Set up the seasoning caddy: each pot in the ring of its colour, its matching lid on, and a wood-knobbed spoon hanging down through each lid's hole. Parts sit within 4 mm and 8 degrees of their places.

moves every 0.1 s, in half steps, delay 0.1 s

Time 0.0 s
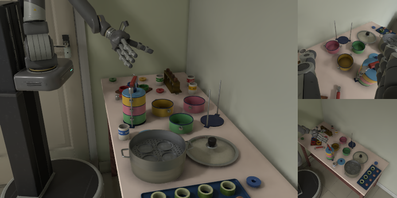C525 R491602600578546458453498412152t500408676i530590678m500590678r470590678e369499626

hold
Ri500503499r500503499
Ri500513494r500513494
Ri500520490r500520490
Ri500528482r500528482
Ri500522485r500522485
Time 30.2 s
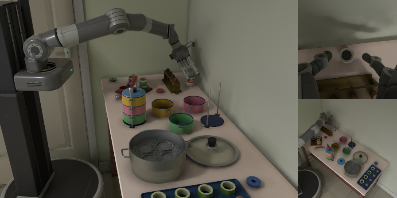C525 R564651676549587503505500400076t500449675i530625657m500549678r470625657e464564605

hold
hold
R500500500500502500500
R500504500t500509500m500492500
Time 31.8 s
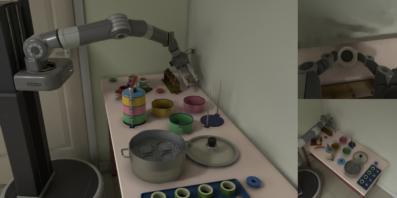C525 R564661675550587502505500400041t500466676i530623658m500531678r470621660e466569606

Rt500512497i500492506m500482495r500492506
R500500500t500512497i500492506r500492506
R500492500i500492506r500492506
R500478500i500492505r500492505
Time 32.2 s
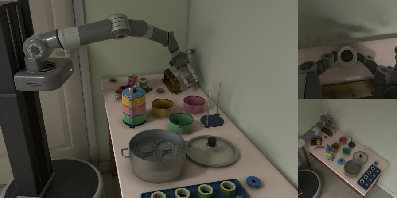C525 R564661676550587502505500400041t500466675i530613666m500530678r470612667e466569606

R487456500i500492505r500492505
R467432501500502500500i500492505r500493504
R447420502500506500500i500492505r500493504
R433422504500508500500i500492505r500494503
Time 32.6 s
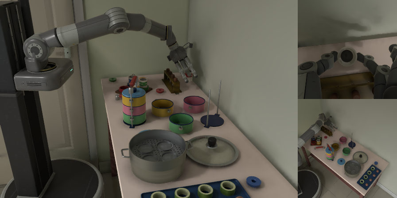C525 R559650676550586502503500400041t500466675i530605671m500530678r470604672e464562604

R419432503498508501500i500491504r500495503
R409444500498508501500r500496502
R402458498500508503500e462428485
R397470495500510503500e460434487
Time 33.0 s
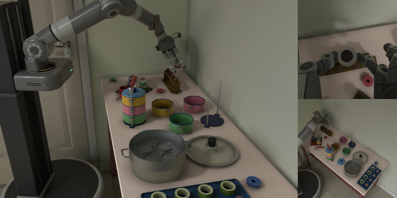C525 R541636676551586499497500400041t500466675i530595676m500530678r470598675e456543601

R396482491498510501500e457438492
R392492489498508501500i500500501r500498500
R392498489500508503500
R393502490500508503500r500498501
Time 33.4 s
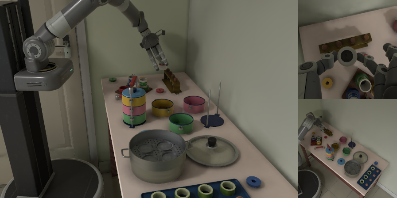C525 R515633674551586496490501400041t500466675i530595676m500530678r470595676e444526598

R393504490498508501500e458456509
R391506492498508501500e458460512
R393506490500510503500e455462514
R392506489500510503500e453464516
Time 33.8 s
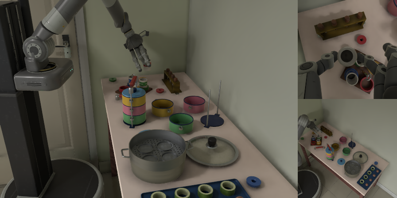C525 R494634672550586493485501401041t500466675i530595677m500530678r470595676e436518600

R392508483498508501500e455466514
R395512478498508501500
R408520468500508503500
R424530456500510503500
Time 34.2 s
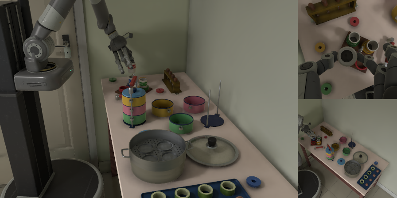C525 R469637667550586490478501403041t500466675i530595677m500530678r470595677e423509604

R454542445498510501500
R486556439498508501500
R502556449500508503500e536522493
R501542467
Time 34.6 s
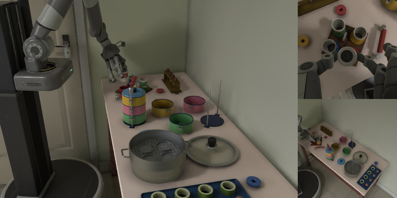C525 R464648655548587486471501404041t500466675i530595677m500530678r470595677e425510604

R498524486
R496510495
hold
hold
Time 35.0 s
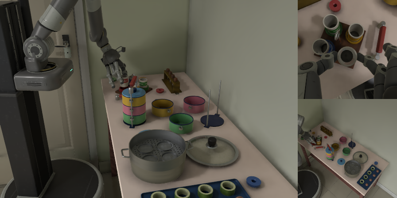C525 R464651652548587486471500404041t500466675i530595677m500530678r470595677e428512604

hold
R500510500
R500522500
R500528500
R498530501
